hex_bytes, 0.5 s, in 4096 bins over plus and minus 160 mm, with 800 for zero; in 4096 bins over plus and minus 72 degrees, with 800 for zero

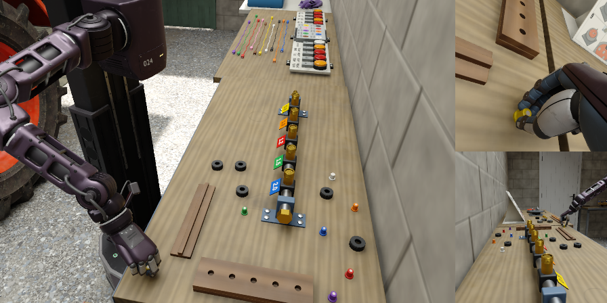R -168 636 439, 0 100 0, 79 0 -61, 5, tips 13 31 105, 21 49 106, 6 49 106, -8 34 52, -18 33 47. Base. Camera 1495, 0 60 80, 100 0 0

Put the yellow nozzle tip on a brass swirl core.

98C7FE6EF800800800FFF8008008008008008007F77F47FD8017FF7EE800800800800800800
